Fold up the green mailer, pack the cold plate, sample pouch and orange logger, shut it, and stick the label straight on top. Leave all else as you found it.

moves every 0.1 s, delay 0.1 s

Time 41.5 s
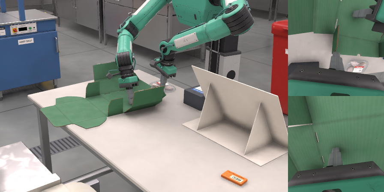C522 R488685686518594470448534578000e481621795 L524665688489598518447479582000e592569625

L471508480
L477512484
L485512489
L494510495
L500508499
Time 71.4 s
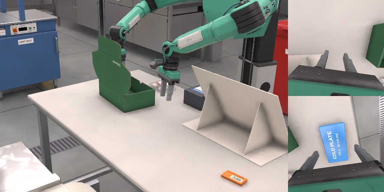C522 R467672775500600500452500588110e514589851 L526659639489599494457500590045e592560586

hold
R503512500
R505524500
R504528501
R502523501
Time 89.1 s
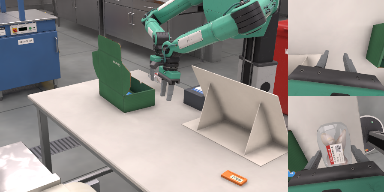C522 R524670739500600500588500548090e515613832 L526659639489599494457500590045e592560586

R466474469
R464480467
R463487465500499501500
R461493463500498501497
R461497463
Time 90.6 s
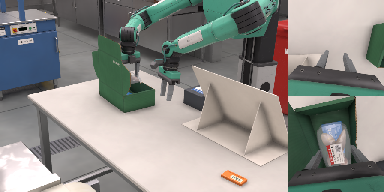C522 R483658702500600500585501552087e500604794 L526659639489599495457500590045e592560586

hold
hold
hold
R498509499
R495521498
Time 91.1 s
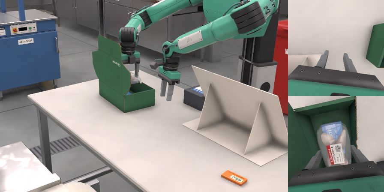C522 R483658702499600499585501552087e500604794 L526659639489599495457500590045e592560586

R497529499
R499532500500500500500
R501534500
R501533501
R501524501
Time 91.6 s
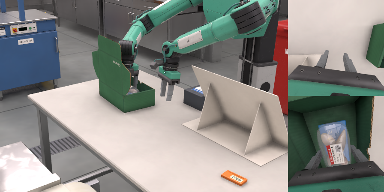C522 R482675701500600500585500552087e503610792 L526659639489599495457500590045e592560586

R501514501
hold
R501501501
hold
hold
R501499501
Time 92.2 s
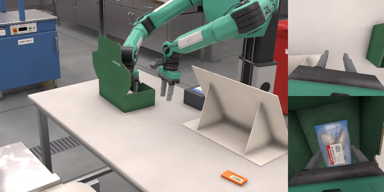C522 R482681701500600500585500552087e505612791 L526659639489599495457500590045e592560586

hold
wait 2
R500499501500500500522 L488495483500498500540
R500500501 L478493464501497499540
L483494454501496499540
L497498453501496499533e516498493
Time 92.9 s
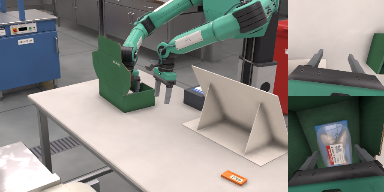C522 R481681701500600500585500552109e505612791 L520657629490599495454500589085e594559586

L513502453500496499500e525497490
R501495502 L524504453500496499500e532501489
R501479502 L529506453500495499500e535503489
R501462501 L529506453501495499500e534502491
R501451500 L528506454501496499500e531501493
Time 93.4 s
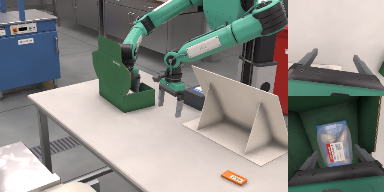C522 R482676701500600500585500552109e504611792 L529660603492600496447499585110e609559580

R503450503 L528506453500496499500
R517464513 L528506453500496498500
R532481523 L528506454501496498500
R542492530 L529506454500496499500
R545496532 L530506455500496499500e520503499
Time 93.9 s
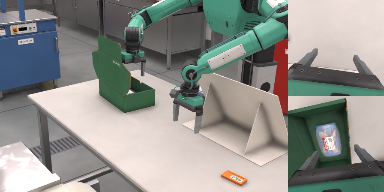C522 R490658707499600500585501552109e501605799 L544663578495600498441499581110e626561577

R547497533 L531507454500495499500e515501499
R546497532500500499500 L531506455500495499500
R546498532 L532507455500496499500
R546497532 L532507456501496499500
R547497533 L532507456501496498500
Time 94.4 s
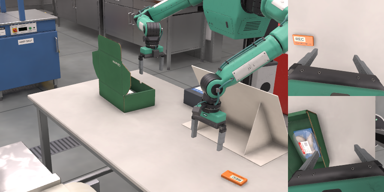C522 R514656723499600500585501552109e504608815 L560668553497600498435499576110e637562577

R547497532 L532507456500496498500e500505500
R546497532 L533507456500496499500e498503500
R543497530 L531506459500496499500
R528498520 L520503475
R510500508500500499500
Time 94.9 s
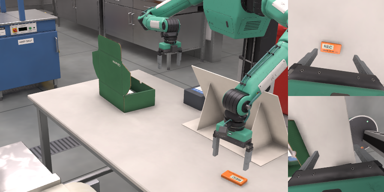C522 R538654739499600500585501553109e510610826 L577672530500600500430500571110e639565577

hold
R500500501
hold
hold
L502498501
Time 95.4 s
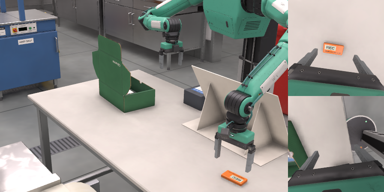C522 R538654739500600500585500552109e511611828 L577672529500600500430500571110e638565577

R501499501
hold
hold
L505511501500499500500
L509523501
L508527500
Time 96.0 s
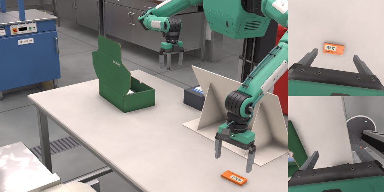C522 R539654739500600500585500552109e511611827 L578674529500600500429500571110e638566577

L504524501
L502517501
L500511502
L500504501
L501500501
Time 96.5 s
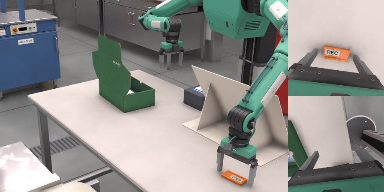C522 R539654739500600500585500552109e511611827 L580686529500600500429500570110e634572578

hold
hold
L500498501500500500460
L500498501500500500460
L500499502500500500460
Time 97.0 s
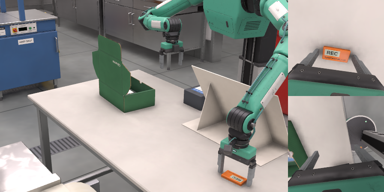C522 R539654739500600500585500552109e511611827 L580686529500600500429500571091e634572578

L501499502500500500460
L501499501500500500490
L501499501500500500490
L501499501500500500490
hold
L501496501
L500483502
L499470503
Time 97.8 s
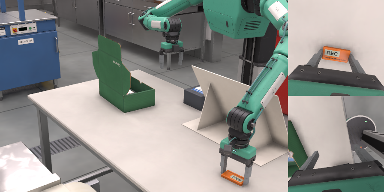C522 R539654739500600500585500552109e511611827 L580686529500600500429500571079e634572578

R501499502 L493467513e513483499
L486473526500501500500e508485499
L477481538500502500500e502490499
L473487545500502500500e497494499
L471489548500502500500e493495499
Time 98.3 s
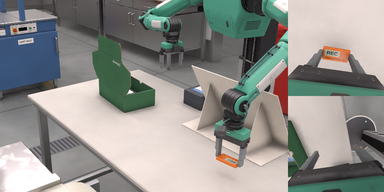C522 R539654739500600500585500552109e511611828 L574673538500600500430500571079e640564577

L471488549500502500500e489496499
L472488549500502500500e486496499
L472488549501502500500e482495499
L472489549501502500500
L471489548500502500500
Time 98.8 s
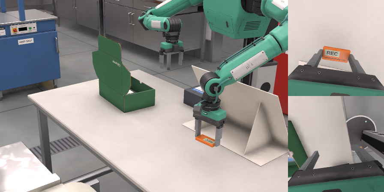C522 R539654739500600500585500552109e511611827 L559667563500600500433500574079e636561577

L471489548500502500500
L471489549500502501500
L472489549501502501500e468497503
L472489549501502500500e465495504
L471489549500502500500e462496506
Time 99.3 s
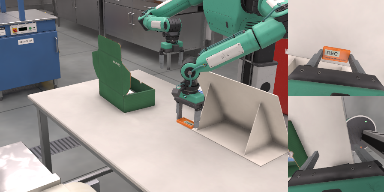C522 R539654739500600500585500552109e511611827 L543662589500600500435500576079e623560578

L472490548500502500500e462498507
L472490549500502500500e461498509
L473491549500502500500e458500512
L473494550500502500500e458501514
L474495550501502500500e458501516
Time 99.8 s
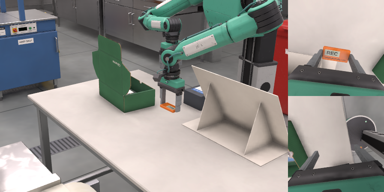C522 R539654739500600500585500552109e511611827 L528658614500600499438501578079e603558582

L475497550501502500500e458501518
L475499551500502501500
L476500552500502501500
L476499551500502500500
L475499550500502500500e458504530
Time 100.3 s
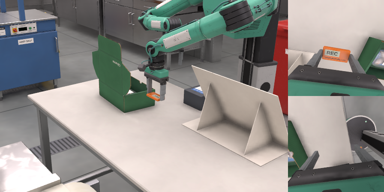C522 R539654739500600500585500552109e511611827 L514657641500600500441500581079e581560592

L475500551500502501500e460505532
Re502502500 L476499551500502501500e462506534
L477500550500502500500e464507536
L476500550501502500500e466507538
L475499550501502501500
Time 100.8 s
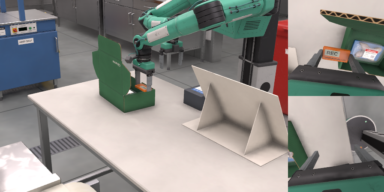C522 R539654740500600500585500552109e511612827 L501657668500600499444501583079e561562610

L476500550500502501500
L476500551
L476499550500502501500e474509546
L478499546e478507544
L486499529e487505529
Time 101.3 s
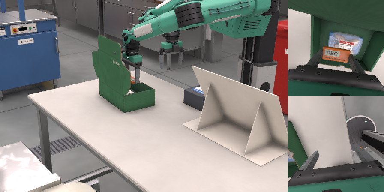C522 R538654740500600500585500552109e511611827 L487658695500600500446500584079e546567633

hold
hold
hold
hold
hold
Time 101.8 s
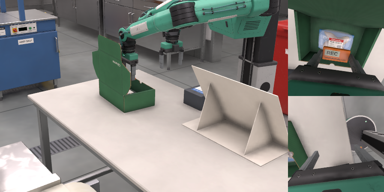C522 R539654740500600500585500552109e511612827 L483658702499600500447500585079e543568639

L501499500
L501499499
hold
hold
L498510497
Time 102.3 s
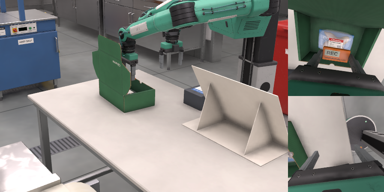C522 R539654740500600500585500552109e511612827 L483658703499600500447500585079e542568640

L495522495500501500500
L497531496
L500533499500500500500
L501526500
L501515500e499509508
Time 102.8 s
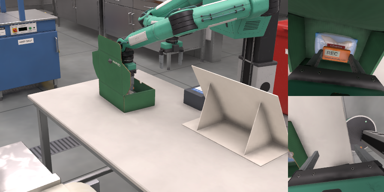C522 R538654740500600500585500552109e511612827 L482672701500600500448500585079e543576642

L501505500
hold
hold
L502499499
L502499499500500500513
hold
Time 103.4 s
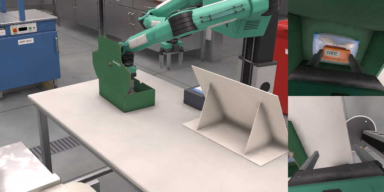C522 R538654740500600500585500552109e511611827 L482674701500600500448500585079e542578644

hold
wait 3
L501497499
L501488499
L501476499
L501464500
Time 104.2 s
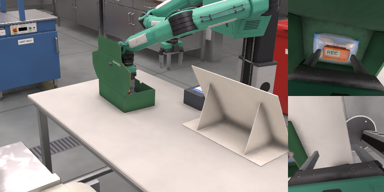C522 R538654740500600500585500552109e511611827 L482672701500600500448500585092e542577643

L502459500e500476491
L502472500
hold
hold
L501499499
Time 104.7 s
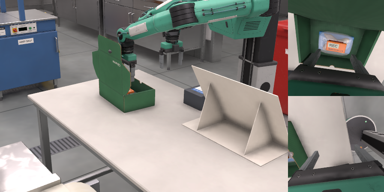C522 R539654740500600500585500552109e511612827 L482658701500600500448500585092e542569640

hold
hold
hold
L502499499
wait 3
B500497502
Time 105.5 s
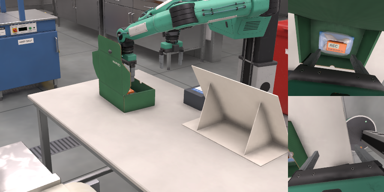C522 R538654740500600500585500552109e511612827 L482658701500600500448500585092e542569640

B499487508
B498473516
B498459523
B498448529
B498441533
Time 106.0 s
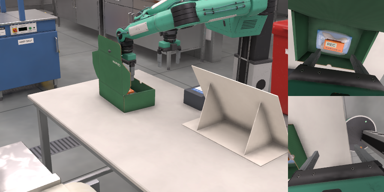C522 R535654747500600500582500557109e504612832 L480658705500600500443500582092e544569646

B497438536
L501499499 B497440535
B498445532
B498453527
B498464521
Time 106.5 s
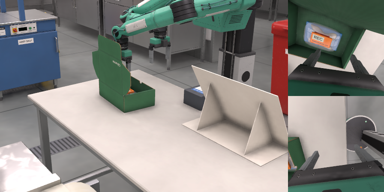C522 R523654765500600499575500567109e483612845 L474658717500600499433500575092e545569665

B499478513
B500491505
hold
hold
hold
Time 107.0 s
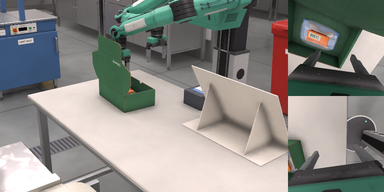C522 R521654768500600500572500569109e475612848 L473658719500600500431500572092e545569671

hold
hold
hold
hold
R482487498499501499460 L505479490500512503460
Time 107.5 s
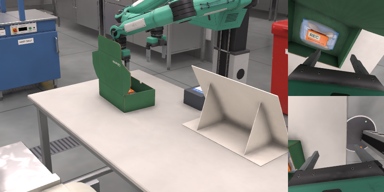C522 R520654769500600500572500569109e475612849 L473658719500600500431500572092e545569672

R462475497497503498460 L508458483501525505460
R453470497497504498460 L508448478501530506460e522469470
R453471497497503497469 L509450479501530506478
R453470495497503497500 L509449479501529506500
R454470492496503498500 L509450479501529506500
